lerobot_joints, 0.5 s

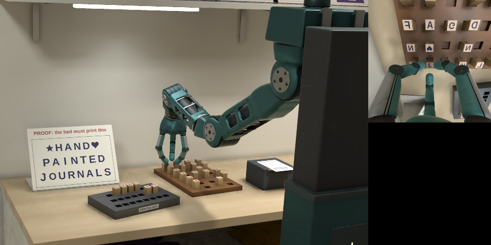R joints -9 49 61 -22 -76 -147, 678 54 70, 1 0 -100, -90 43 -1, 25, tips 0 -21 153, 18 10 153, -18 10 153. Torso joints 623. Base. Camera -1148 892 649, 88 -42 -22, -42 -90 5
{"j1.pos": -9.0, "j2.pos": 49.5, "j3.pos": 60.8, "j4.pos": -22.2, "j5.pos": -76.4, "j6.pos": -146.7, "grip.pos": 17, "thumb_x.pos": 0.0, "thumb_y.pos": -21.0, "thumb_z.pos": 152.6, "index_x.pos": 17.8, "index_y.pos": 10.3, "index_z.pos": 152.6, "middle_x.pos": -17.9, "middle_y.pos": 10.3, "middle_z.pos": 152.6, "t1.pos": 622.6, "forward.pos": 0.0, "left.pos": 0.0, "turn_left.pos": 0.0}

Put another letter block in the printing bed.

{"j1.pos": -9.0, "j2.pos": 48.5, "j3.pos": 57.6, "j4.pos": -22.7, "j5.pos": -72.5, "j6.pos": -144.9, "grip.pos": 17, "thumb_x.pos": 0.0, "thumb_y.pos": -20.4, "thumb_z.pos": 152.6, "index_x.pos": 18.0, "index_y.pos": 10.8, "index_z.pos": 152.7, "middle_x.pos": -18.0, "middle_y.pos": 10.8, "middle_z.pos": 152.7, "t1.pos": 622.6, "forward.pos": 0.0, "left.pos": 0.0, "turn_left.pos": 0.0}
